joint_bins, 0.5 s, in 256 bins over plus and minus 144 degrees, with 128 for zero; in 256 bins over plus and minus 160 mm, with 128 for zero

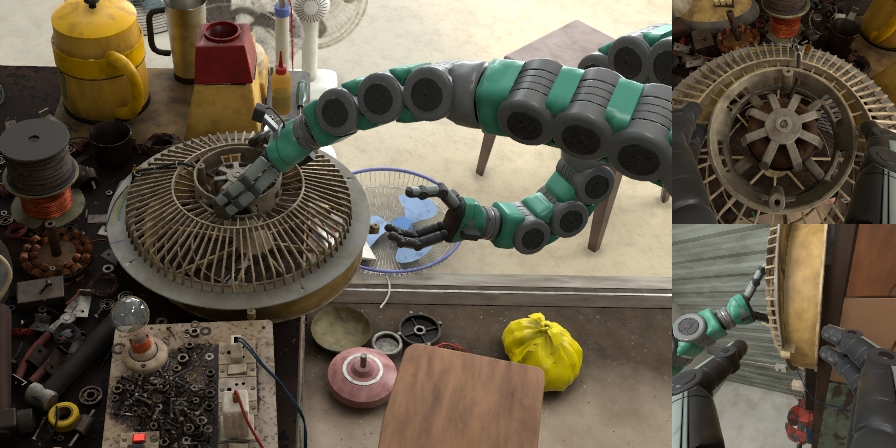R joints -14 27 23 27 113 36 -15, 740 -47 30, 81 50 29, 25 15 -96, 74, tips 0 -46 146, 12 45 147, -12 45 147. L joints -34 23 15 8 -33 11 120, 988 87 144, 73 11 -67, 14 -99 0, 126, tips 0 84 139, 12 -85 140, -12 -85 140. Camera 435 1195 1163, 24 -70 -67, -94 -35 3

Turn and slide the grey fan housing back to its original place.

128 128 128 128 128 128 128 150 128 128 128 128 128 128 128 128 128 128 128 128 128 128 128 128 255 128 128 129 128 133 131 128 132 131
